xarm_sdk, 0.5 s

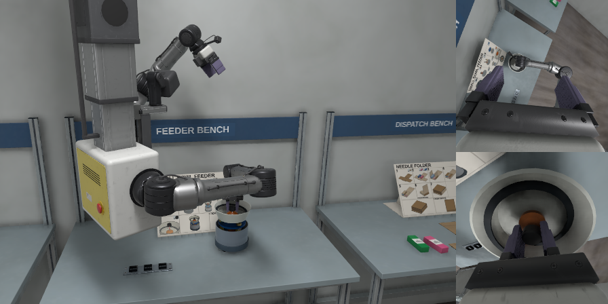R 524 -15 192, -1 0 -100, 77 -64 -1, 30. L 470 45 803, 50 -32 -80, -27 -94 20, 94. Base. Camera -470 -1157 922, 62 73 -29, 77 -64 2
right.set_servo_cartesian([524.3, -15.4, 191.5, -179.7, 0.1, 50.4])
right.set_gripper_position(275)
left.set_servo_cartesian([469.6, 45.4, 802.9, 165.9, -34.0, -8.0])
left.set_gripper_position(850)
base.move(0.0, 0.0, 0.0)

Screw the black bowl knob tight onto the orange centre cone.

right.set_servo_cartesian([524.2, -15.4, 191.5, -179.8, 0.1, 15.2])
right.set_gripper_position(0)
left.set_servo_cartesian([469.7, 45.3, 803.1, 165.9, -34.0, -8.0])
base.move(0.1, 0.0, 0.0)
